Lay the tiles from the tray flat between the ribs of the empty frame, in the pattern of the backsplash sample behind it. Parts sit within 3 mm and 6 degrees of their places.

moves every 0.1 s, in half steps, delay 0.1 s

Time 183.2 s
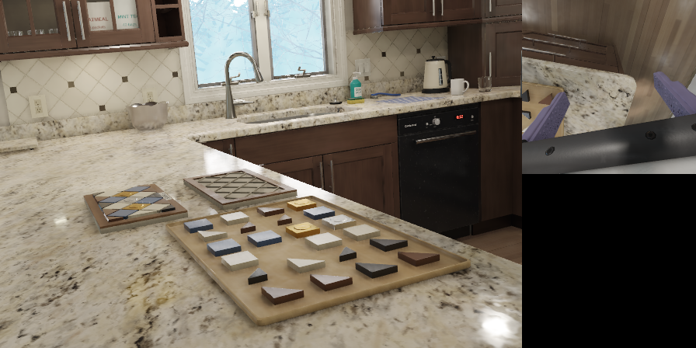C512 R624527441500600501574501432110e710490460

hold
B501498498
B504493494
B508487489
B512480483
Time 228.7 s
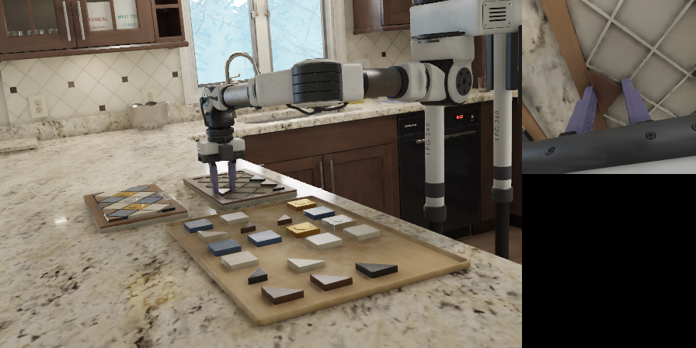C512 R470583592497600500591502541034e527517520

hold
hold
hold
hold
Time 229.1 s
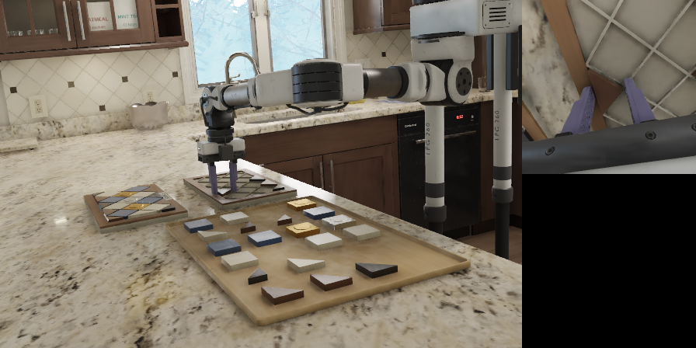C512 R470583592497600500591502541040e527517520

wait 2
R500490500
R502480498
R505470486500496500500
R509466468500492500505
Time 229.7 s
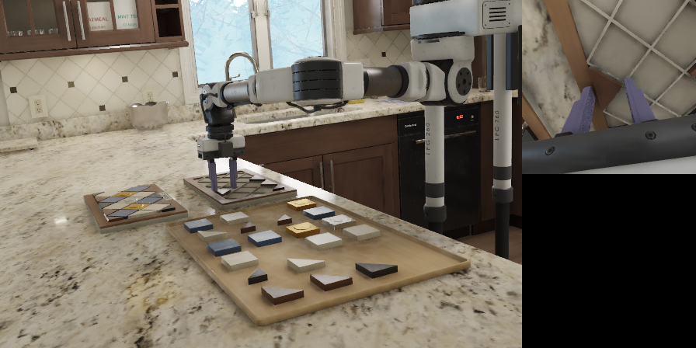C512 R471580592497600500591502541040e527516520

R516470447500488500500
R525478427502486500500
R530488409502484500500
R535494397500484498500
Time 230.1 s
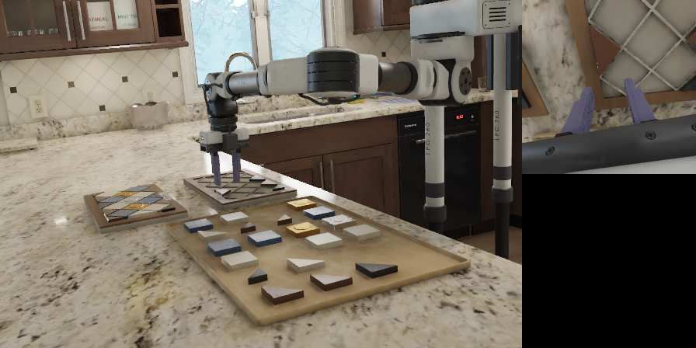C512 R475575579497600500587502549043e534512512

R537498394500484498500
R537498394500486500500
R537500394500486500500
R535500393500486498500e578506450
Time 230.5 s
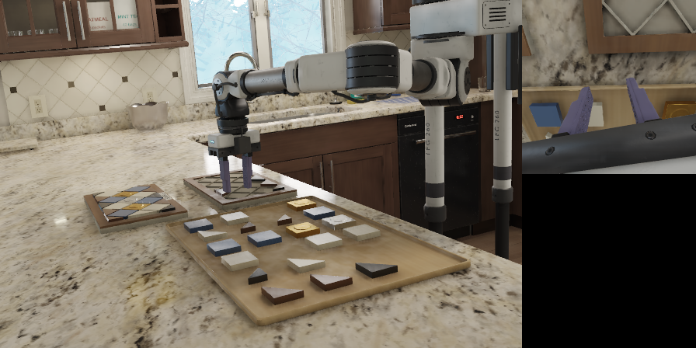C512 R482574557497600500581502558045e549511498

R535500391500484498500e578510456
R537500394500484498500
R537500394500484500500
R537500394500486500500
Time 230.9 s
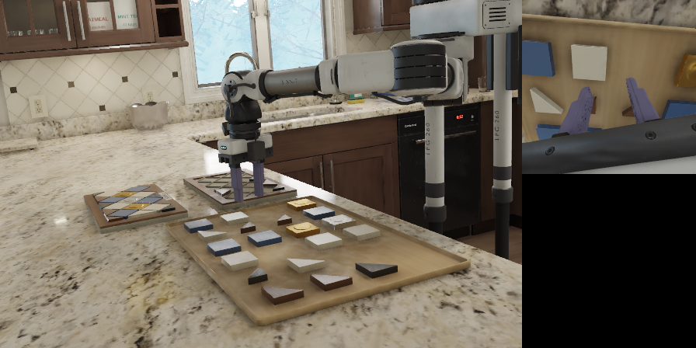C512 R491574532498600501573501568045e571512486

R537500392500486498500
R537500392500486498500
R537502394500484500500
R537502394500484500500
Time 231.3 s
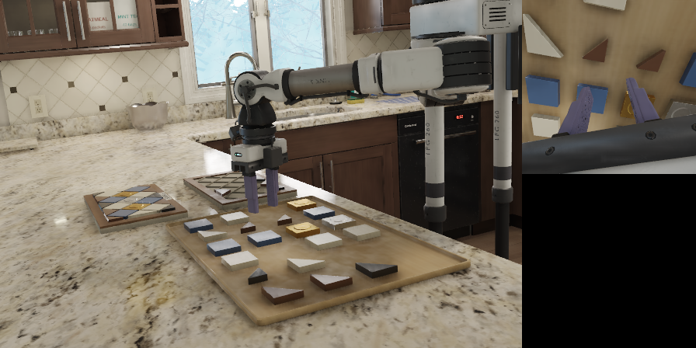C512 R498574509498600501565501576045e586512482

R535500393498486498500
R535500393498486498500
R537500394500484500500
R537500392500484500500
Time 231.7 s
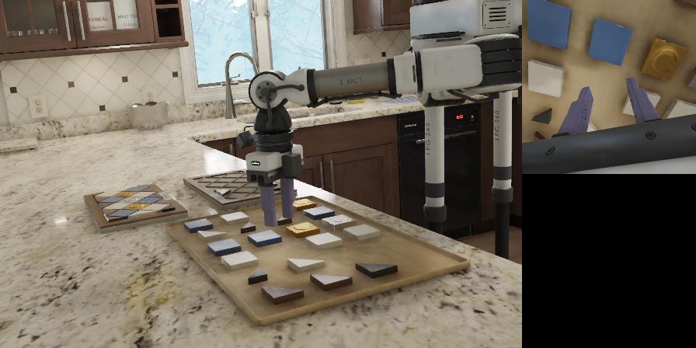C512 R506574486498600501557500582045e597513481

R537500394500484500500
R535502393500486498500
R535504393500486498500
R537508396498484500500
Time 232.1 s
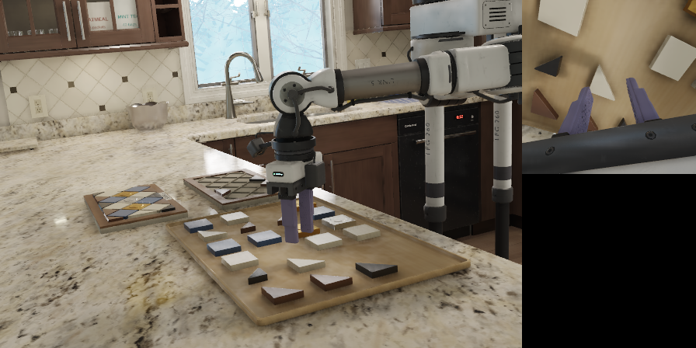C512 R513574463499600501547499588045e603514481

R534514407498484500500
R528518421500486500500
R517520443500488500500
R510518464498492500500
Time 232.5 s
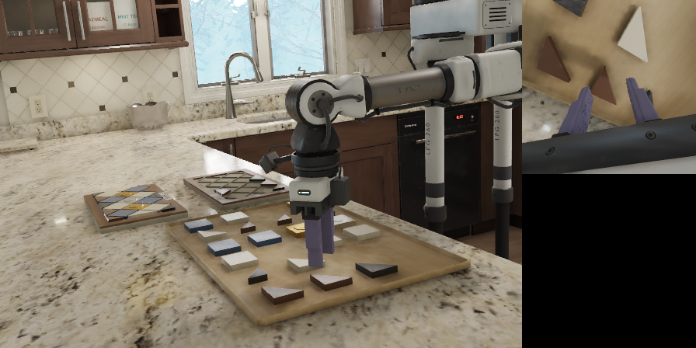C512 R519578446498600501538499593045e604516480

R505510484498496500500
hold
hold
hold
R500514500
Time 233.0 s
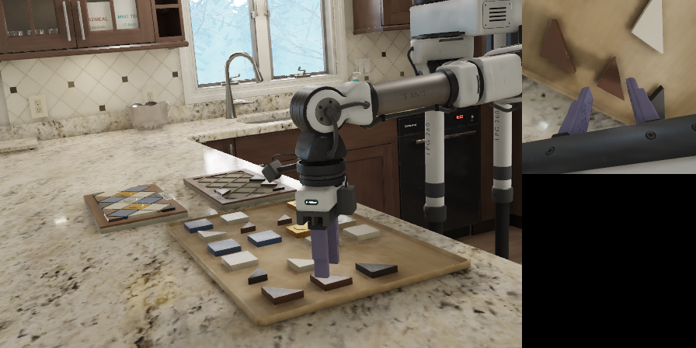C512 R519579444498600500536500593045e604517480

R500524500
R500526500
R498520500500500500484
R498514500
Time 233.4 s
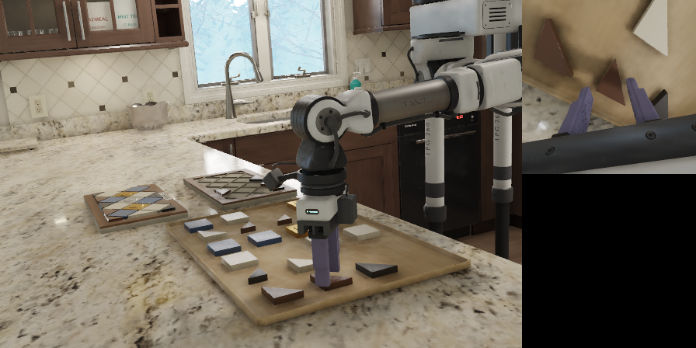C512 R520583444499600500536500593045e603519480

R500508500
hold
hold
hold
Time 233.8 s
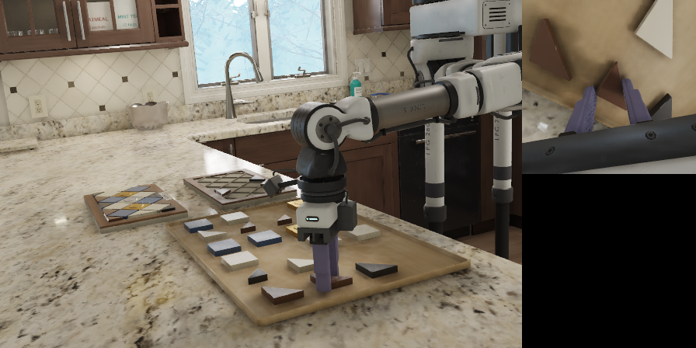C512 R519585444499600500536500593034e603520480

hold
R500500500500500500495
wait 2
R500488500
R500474502
R497464514500502500500
R493460530500506500500
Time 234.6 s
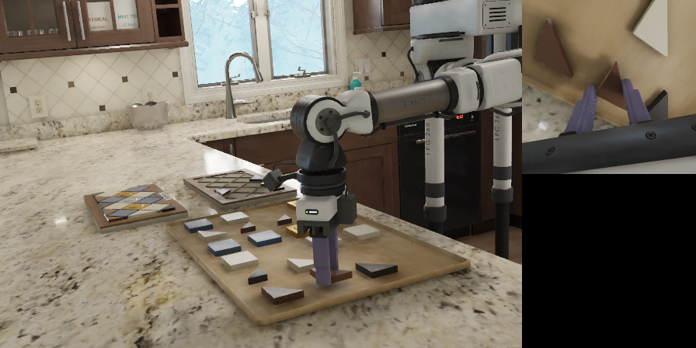C512 R519581445498600500536500593034e603519480

R490464554500510498500e510484502
R487474573500512498500e508490500
R482484591500512500500
R479492601502512500500
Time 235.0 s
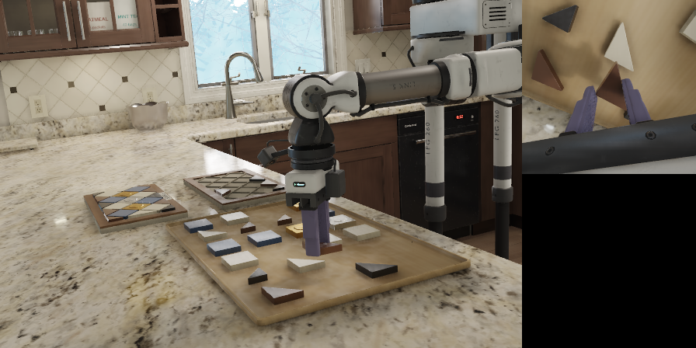C512 R516575460499600500544500590034e605515481

R477496607502512500500
R477498607502512500500
R477498607500510500500
R477498607500510500500
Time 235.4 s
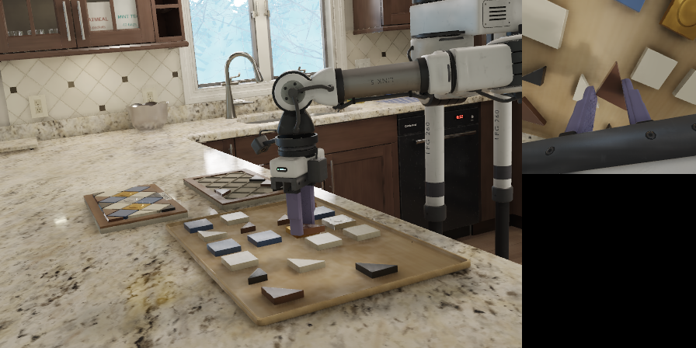C512 R512574482499600500551500586034e603513481

R477500609502512500500
R477500607502512500500
R477500607500512500500
R479500607500512500500
